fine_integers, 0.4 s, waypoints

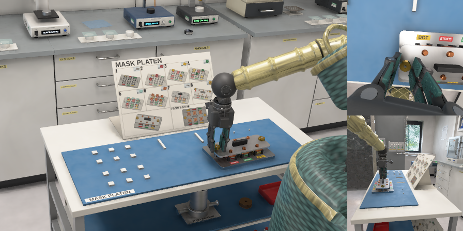R 681 -82 70, 1 1 -100, -29 -96 -1, 30. Camera -551 823 963, 77 -45 -46, -48 -88 6
68116,-8205,7012,-31021,4517,-71,3010

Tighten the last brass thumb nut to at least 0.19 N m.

68148,-8241,6969,-31118,3770,-94,1113
